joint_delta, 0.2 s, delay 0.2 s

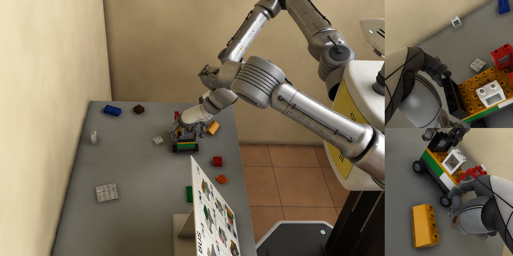R joints 80 96 -109 126 -150 20 -117, 475 -352 28, 14 1 -99, 88 45 14, 0, tips 27 86 102, 31 119 131, 5 43 70, -11 41 63. L joints 118 4 -111 79 -97 59 -65, 556 -199 89, 1 -7 -100, -99 -15 0, 79, tips 11 -6 133, 26 -106 135, 7 -95 135, -11 -43 69. Torso joints 616. Base. Camera 641 878 1076, -7 -75 -66, -100 4 6

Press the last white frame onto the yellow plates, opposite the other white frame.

R503497496498506502495500t500500501i500498501m500500499r500500500 L519520516509518511480499t500500500i500504500m500499500r500500503 B500500500
